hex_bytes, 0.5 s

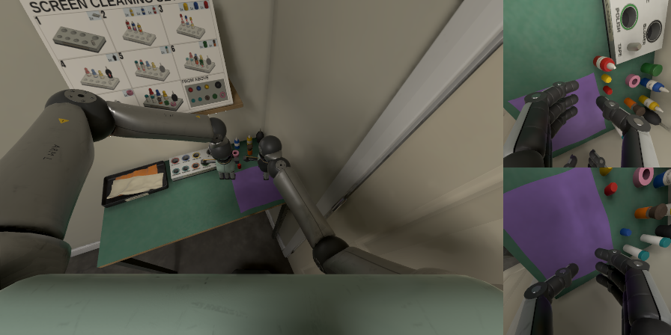R 61 668 463, 0 96 27, 0 -27 96, 25, tips 0 -22 145, 23 21 147, 0 21 147, -23 20 146. L -103 668 461, 0 96 27, 1 -27 96, 27, tips 0 23 145, 23 -21 147, 0 -21 146, -23 -21 146. Base. Head 0 54. Camera 784, 0 81 58, 100 0 0

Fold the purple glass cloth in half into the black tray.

7447F58B99158416BFA9C8007958068008727FF80086C80980087580172671787491283F6B0A828008668018007907F78007937FE800795801800800800800800
